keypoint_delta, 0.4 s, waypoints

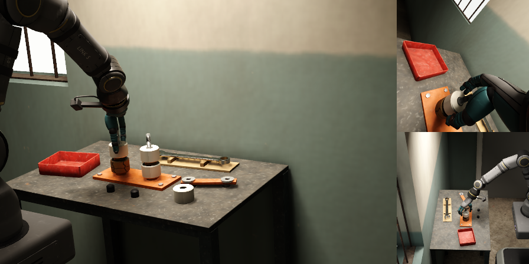R -216 436 1421, 1 100 0, 2 0 100, 56, tips 13 5 105, 20 74 106, 6 73 105. Base. Camera 1319, -2 28 96, 100 6 0

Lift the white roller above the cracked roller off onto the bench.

R500501500501499510501499489t500507500i500493500m500492500 B500500500
